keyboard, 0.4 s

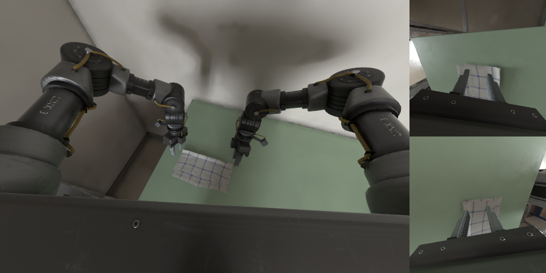R 146 629 264, -14 91 -39, -3 -40 -92, 38. L -138 628 315, -10 96 -26, 55 27 79, 38. Base. Head 3 58. Camera 1513, 0 85 53, 100 0 0

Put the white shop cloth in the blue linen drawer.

R> a23 r1 w14 i1 q13 j6 L> d17 s30 i3 e14 l4
